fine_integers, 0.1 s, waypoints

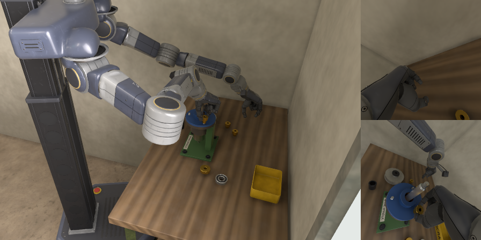R 462 -81 192, 0 -1 -100, 83 56 -1, 9, tips 15 30 125, 15 64 126, 7 44 66, -10 40 58, -21 40 53. L 719 73 78, 0 0 -100, -100 0 0, 21, tips 15 -21 124, 15 -73 126, 6 -43 74, -10 -40 66, -21 -39 59. Base. Camera 248 -970 821, 11 81 -58, 99 -12 2
46199,-8114,19151,14676,27739,-199,879,1508,3014,12450,1498,6419,12557,678,4368,6594,-952,4024,5818,-2099,3978,5285,71891,7264,7762,-22215,22203,-12,2132,1476,-2149,12410,1516,-7263,12570,629,-4298,7368,-1024,-3995,6629,-2108,-3924,5914,0,0,0

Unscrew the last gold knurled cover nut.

46302,-8089,19119,8828,30194,16,0,1590,4461,12062,1693,4939,12099,681,4472,6287,-950,4020,5790,-2113,4092,5139,71925,7291,7811,-22265,22226,-90,2152,1494,-2068,12413,1509,-7247,12566,655,-4352,7411,-1030,-3993,6628,-2140,-3931,5843,5,16,7
